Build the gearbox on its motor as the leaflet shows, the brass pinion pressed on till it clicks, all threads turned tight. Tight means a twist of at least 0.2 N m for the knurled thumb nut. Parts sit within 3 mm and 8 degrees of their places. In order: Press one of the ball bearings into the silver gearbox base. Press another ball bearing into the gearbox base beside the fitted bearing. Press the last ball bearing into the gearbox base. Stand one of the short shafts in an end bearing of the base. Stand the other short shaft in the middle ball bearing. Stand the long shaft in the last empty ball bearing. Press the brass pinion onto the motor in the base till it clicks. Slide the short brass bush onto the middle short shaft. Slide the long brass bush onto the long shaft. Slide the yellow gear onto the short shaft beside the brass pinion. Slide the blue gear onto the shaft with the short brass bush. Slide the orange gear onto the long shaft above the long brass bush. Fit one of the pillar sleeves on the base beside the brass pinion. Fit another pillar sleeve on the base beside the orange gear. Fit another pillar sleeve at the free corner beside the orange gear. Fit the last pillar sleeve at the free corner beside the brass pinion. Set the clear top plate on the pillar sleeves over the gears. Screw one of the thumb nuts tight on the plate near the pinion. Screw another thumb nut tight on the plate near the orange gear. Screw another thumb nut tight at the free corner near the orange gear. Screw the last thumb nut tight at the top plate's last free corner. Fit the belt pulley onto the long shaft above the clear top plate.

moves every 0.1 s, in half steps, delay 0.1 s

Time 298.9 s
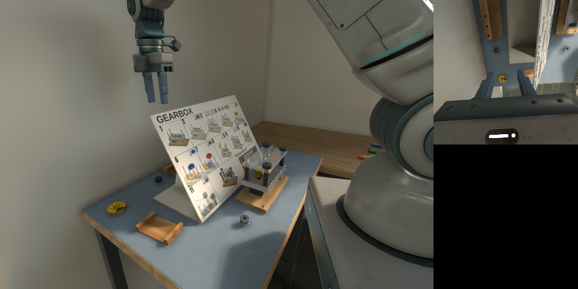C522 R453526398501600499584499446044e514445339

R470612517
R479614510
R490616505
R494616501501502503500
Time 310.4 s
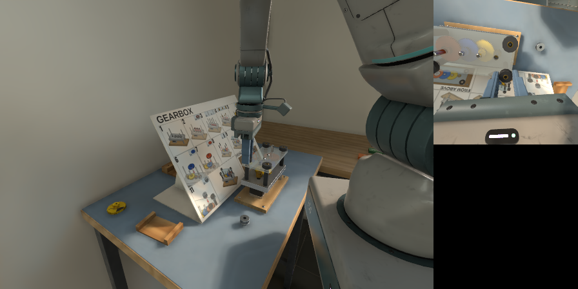C522 R519562378500600500463500407025e517439318

R501500503500498500508
R502500501500490500500
R500500500500450500500
R501500498500406500500
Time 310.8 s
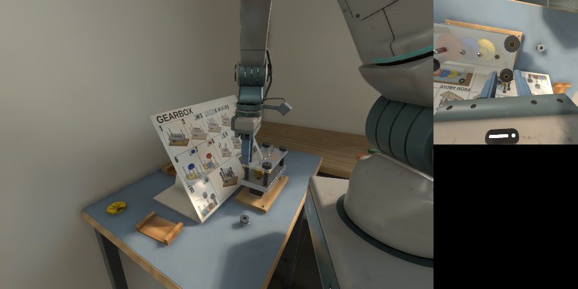C522 R519562378500600500468500405033e518438319

R500500500500380500500
R500500500500374500500
R500500500500372500500
R500498500500372500500
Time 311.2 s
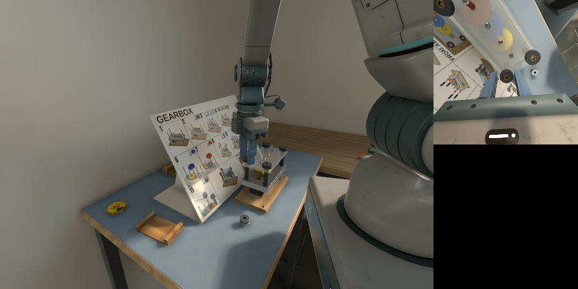C522 R519562378500600500549500413033e526434324

R500498500500372500500
R500500500500372500500
R501500498500374500500
R500500500499374502500
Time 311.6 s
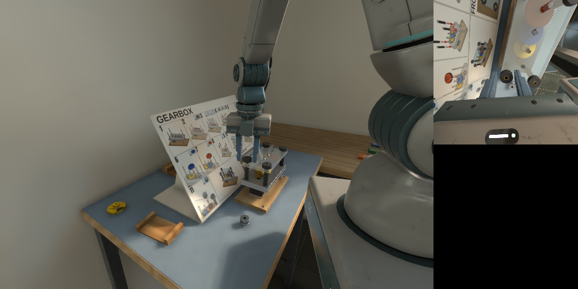C522 R519562378500600500599500484033e534431330

R500500500499374502500
R500500500500372500500
R500500500500372500500
R501500498500374500500e516498512
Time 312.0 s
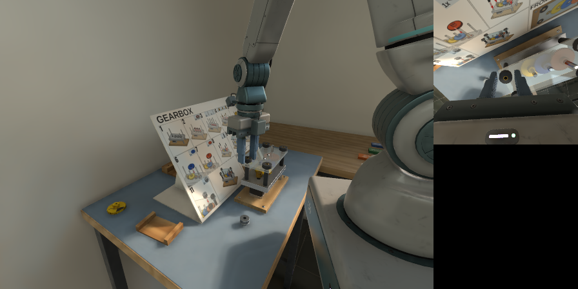C522 R519562378500600500574500567033e540430334

R502500501500374500500
R500500500500372500500
R500500500500372500500
R500500500499374502500
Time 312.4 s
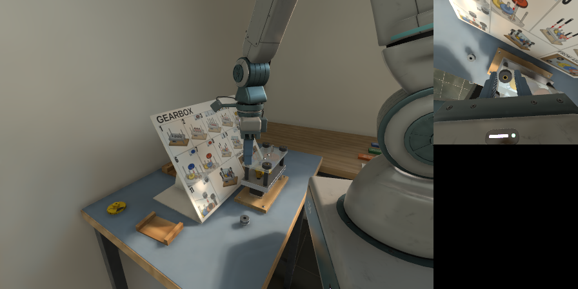C522 R519562378500600500494500600033e543429337

R500498500499374502500
R500498500500374500500
R500500500502372501500
R500502500499382502467
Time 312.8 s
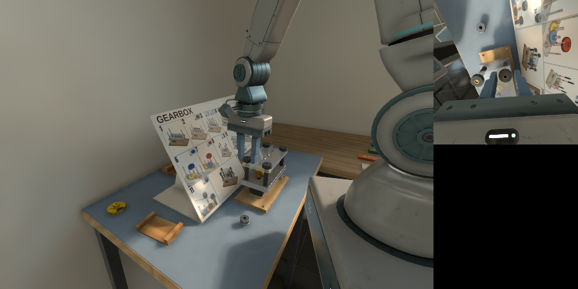C522 R519562378501600500418500558033e547429340

R500500500499424502500
R499500502500470500500
hold
R500500500500508500500
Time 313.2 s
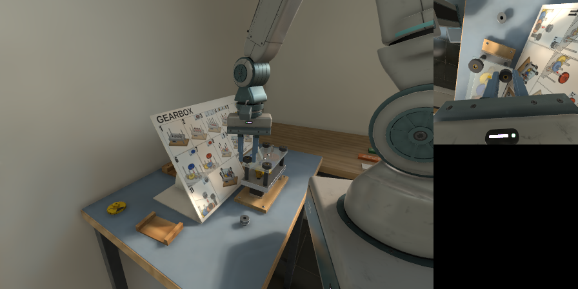C522 R519562378500600500401500516025e550429342

R500500500500550500500
R500500500500594500500
R500500500500622500500
R499500502501626498500
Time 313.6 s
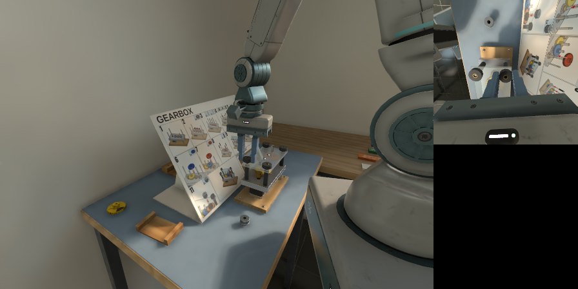C522 R519562378500600500417500556025e548429341

R499500502501628498500
R499500502500628500500
R499500502500628500500e476502482
R499500502500628500500
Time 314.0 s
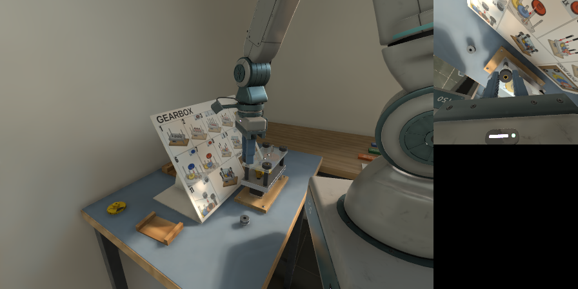C522 R519562378500600500492500600025e545429338

R499500502500628500500
R499500502500628500500
R498500503498628499500
R498500503498628499500
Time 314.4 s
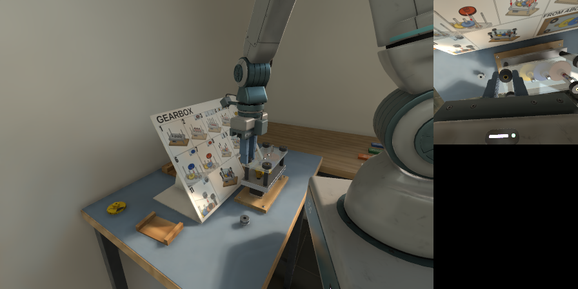C522 R519562378500600500573500568025e540430334

R498500503500626500500
R500500504501626498500
R500500504501628498500
R500500504501628498500e462512474
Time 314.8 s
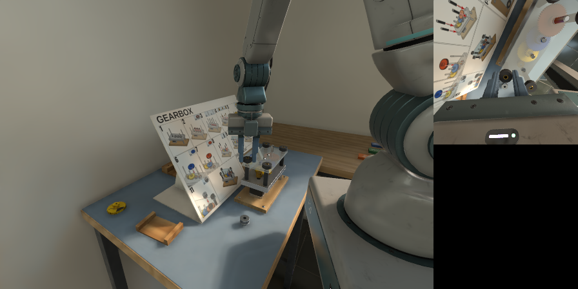C522 R519562378500600499599500486025e535431331

R500500504501628498500
R500500504501628498500
R500500504501628498500
R501500503501628498500
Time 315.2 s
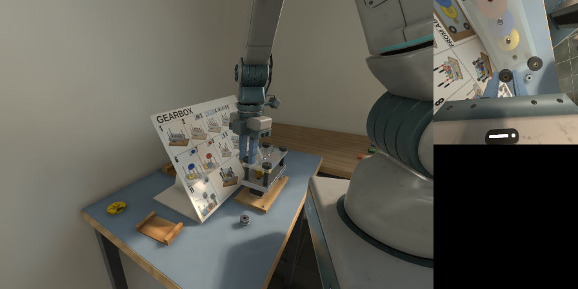C522 R519562378499600500551500414025e528433326

R501500503501628498500
R501500503498618499500e445530467
R501500503500576500500
R501500503500532500500
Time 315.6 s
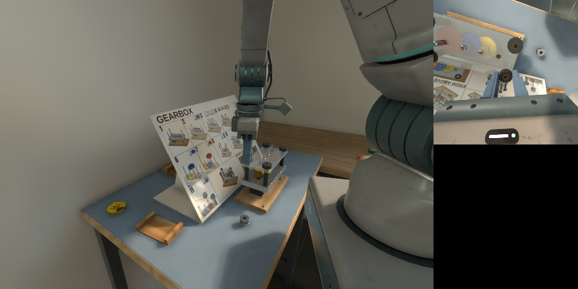C522 R519562378500600500469500405025e519438320

hold
hold
R501500503500498500510
R501500503500498500508
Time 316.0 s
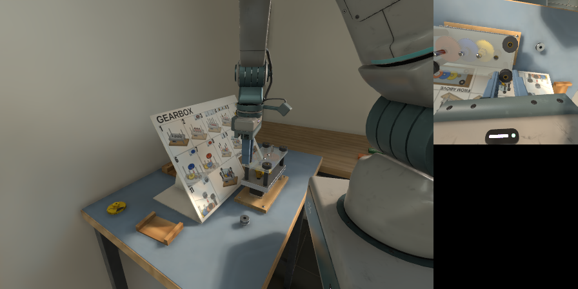C522 R519562378500600500463500407028e517439318

R500502500500490500500
R500502500500450500500
R500500500500406500500
R500498500500380500500
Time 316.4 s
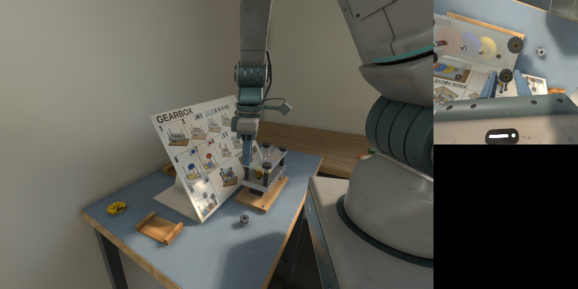C522 R519562378500600500485500401033e518438320

R501498498500374500500
R501500498500372500500
R500500500500372500500
R500500500500372500500
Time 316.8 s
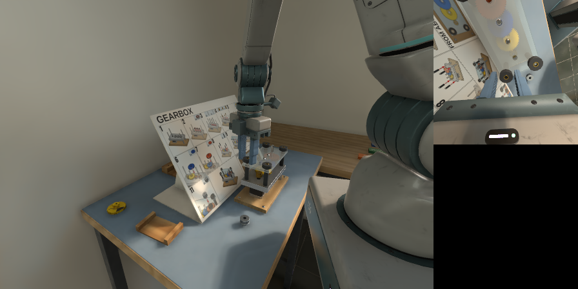C522 R519562378500600500567500426033e528433326

R500500500500374500500
R500500500499374502500
R502500501499374502500
R502498501500372500500
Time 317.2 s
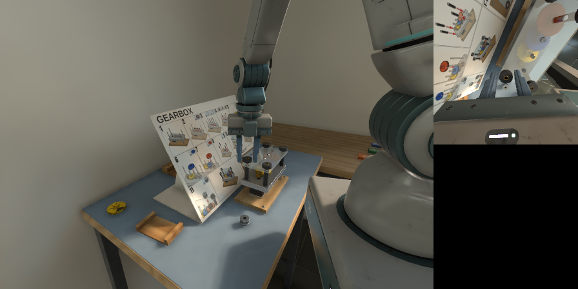C522 R519562378500600500600500506033e535431331

R500500500500372500500
R498500499500372500500
R500500500500374500500
R500500500500374500500
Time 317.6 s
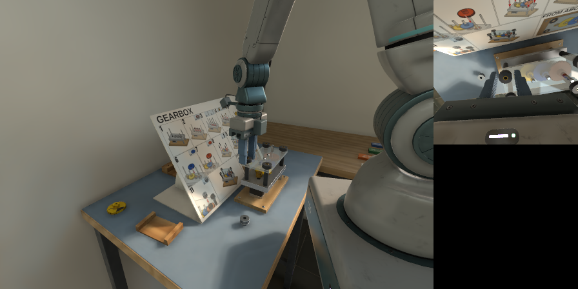C522 R519562378500600500557500582033e540430335

R500500500499374502500
R500500500499372502500
R502498501500372500500
R500500500500372500500
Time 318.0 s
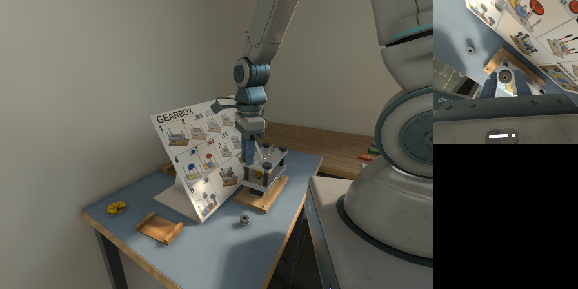C522 R519562378500600500472500596033e545429338

R500500500500374500500
R500500500499374502500
R500500500499382502467e512498508
R500500500500424500500
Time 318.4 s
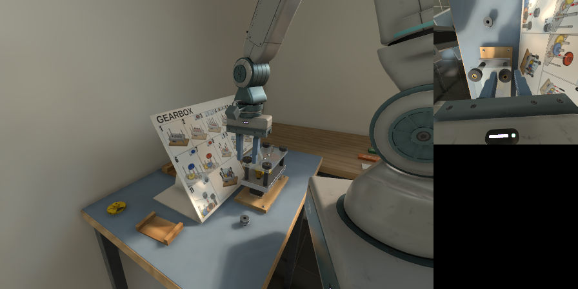C522 R519562378500600500408500538033e548429341

R500500500502470501500
hold
R500500500500508500500
R500500500500550500500
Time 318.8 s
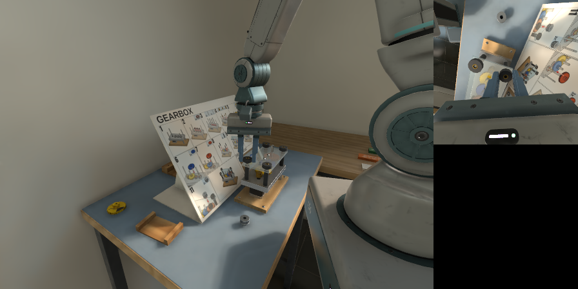C522 R519562378500600500401500516025e549429341

R500500500500594500500
R500500500500620500500
R498500499500626500500
R497500501500628500500
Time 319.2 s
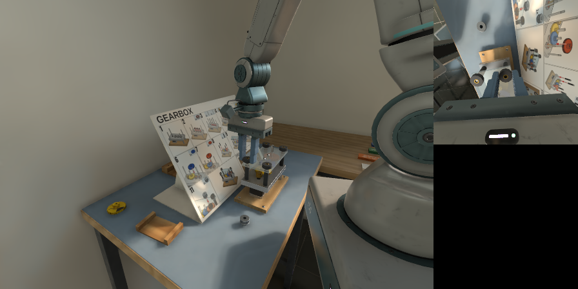C522 R519562378500600500431500573025e547429340

R497500501500628500500
R497500501498628499500
R497500501498628499500
R496500502500628500500
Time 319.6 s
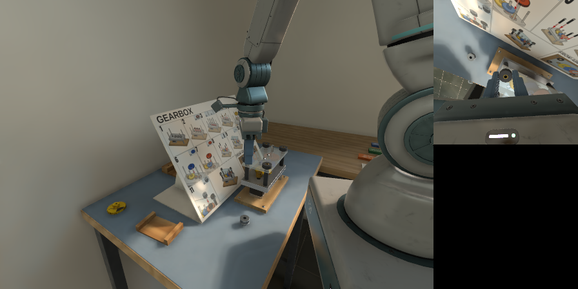C522 R519562378500600500514500599025e544429337

R498500503500628500500
R498500503500628500500
R498500503500628500500
R497500505500628500500e466508478
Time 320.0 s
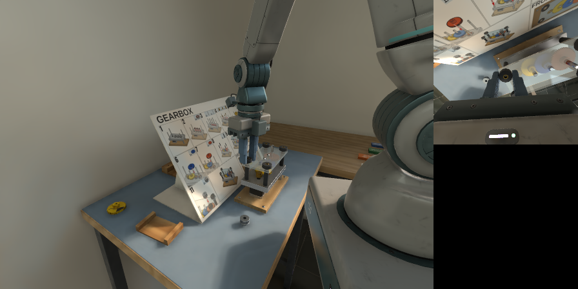C522 R519562378500600500586500550025e539430334

R498502506501628498500
R498502506501628498500
R500502504501628498500
R500502504501628498500
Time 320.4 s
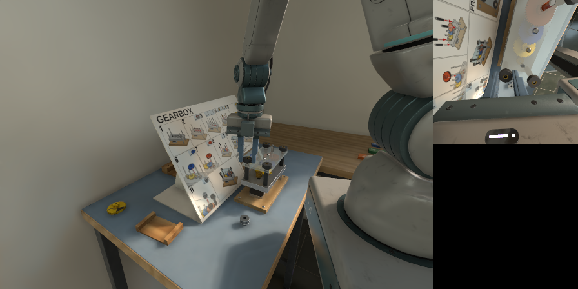C522 R519562378500600499593500464025e533431330

R501502506501626498500
R501502506501626498500
R501502506499628497500
R502502504499628497500
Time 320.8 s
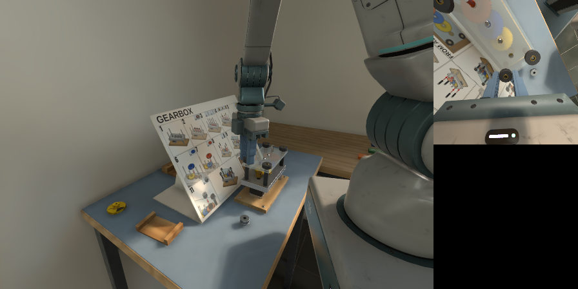C522 R518562378499600500531500405025e526434325

R502502504501618498500
R501502503500578500500
hold
hold
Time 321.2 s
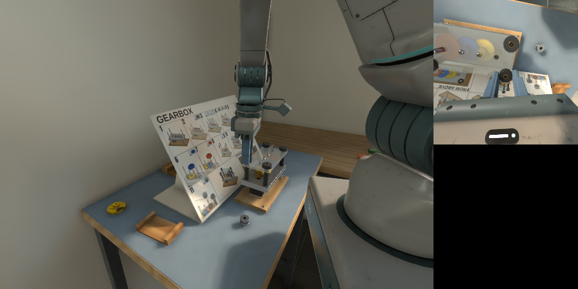C522 R518562378500600500464500407025e518438319

hold
R500500500500500500500
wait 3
R500500500500500500510
R500500500500500500508
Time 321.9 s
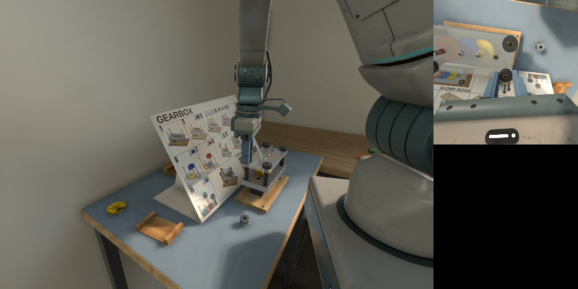C522 R518562378500600500463500407025e517439319

hold
hold
R502500501500480500500
R502500501500436500500
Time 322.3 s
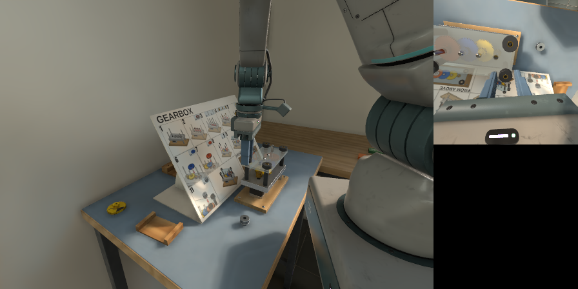C522 R518562378500600500464500407033e517439319

R502500501500396500500
R502500501500376500500
R500500500500372500500
R500500500500372500500
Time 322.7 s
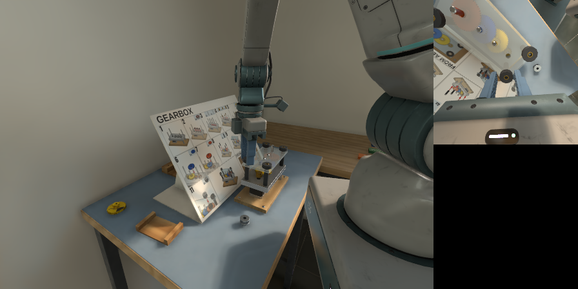C522 R519562378500600500535500406033e524435324

R500500500500372500500
R500500500499374502500
R500500500499374502500
R500500500500374500500
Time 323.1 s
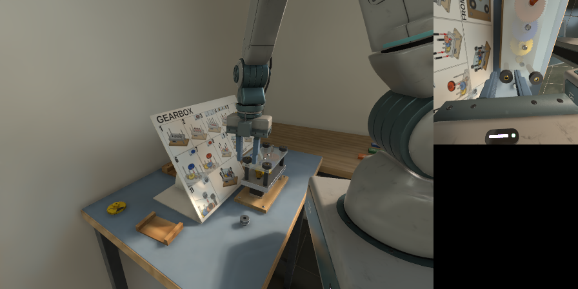C522 R519562378500600500595500469033e532432329

R500500500502372501500
R500500500500372500500
R501500498500372500500
R500498500500374500500
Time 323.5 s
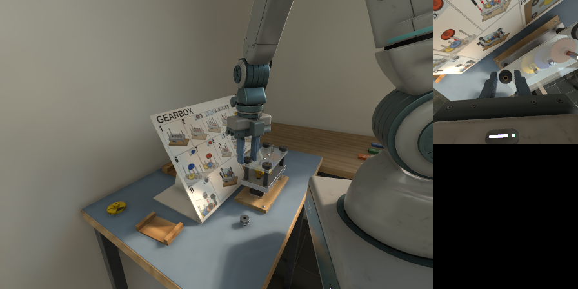C522 R519562378500600500584500555033e538430334

R500498500500374500500
R500500500500374500500
R500500500499372502500
R500500500499372502500
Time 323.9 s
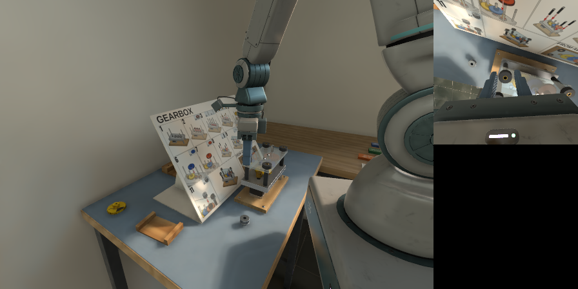C522 R519562378500600500510500600033e543430337

R500500500500374500500
R500500500500374500500
R500500500500374500500
R502500501500374500500
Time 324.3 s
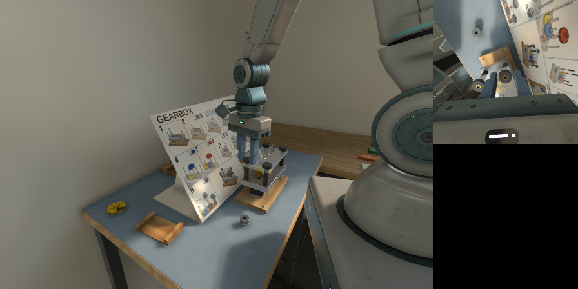C522 R519562378500600500428500570033e547429340

R500500500500392500467
R500500500500438500500
R500500500499478502500
R500500500
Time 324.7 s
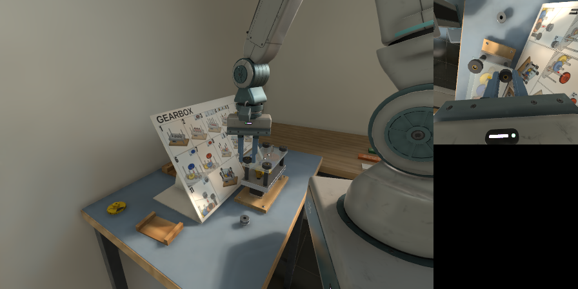C522 R519562378501600500401501516024e550429343

R500500500500520500500
R500500500500564500500e485500486
R500500500500606500500
R500500500501624498500
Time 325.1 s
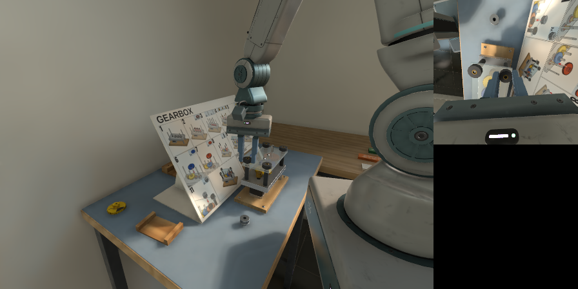C522 R519562378500600499409500543024e549429342

R500500500501628498500
R499500502501628498500
R499500502500628500500
R499500502500626500500
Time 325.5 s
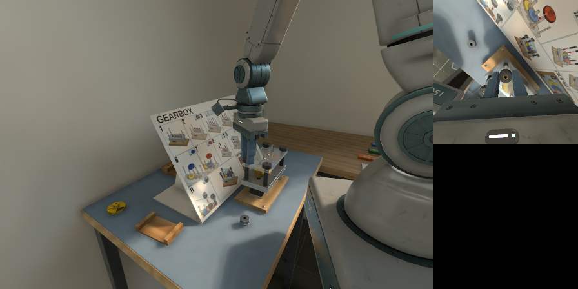C522 R519562378500600500477500597024e545430339

R499500502500626500500
R499500502500628500500
R499500502500628500500
R498500503500628500500
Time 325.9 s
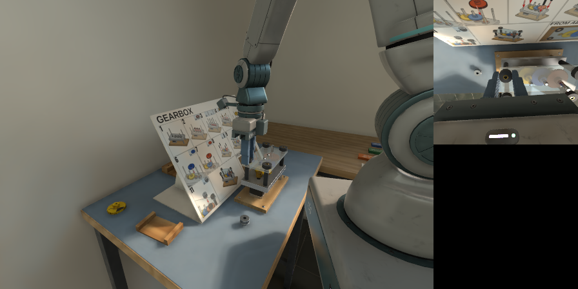C522 R519562378500600500561500579024e541430336

R498500503500628500500
R498500503501628498500e466506478
R498500503501628498500
R498500503500626500500
